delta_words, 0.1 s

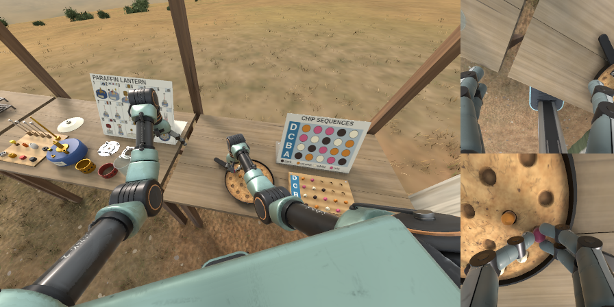R 25 748 457, 0 100 0, -98 0 18, 5, tips 0 -12 144, 12 11 146, -12 10 146. L -282 526 447, 0 100 0, 97 0 24, 126, tips 0 75 145, 12 -74 147, -12 -74 147. Base. Camera 793, 0 79 61, 100 0 0

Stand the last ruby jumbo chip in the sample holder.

R right 4 up 12 tipaway 0 close 5t500508497i500494497m500494498 L right 0 B500500500
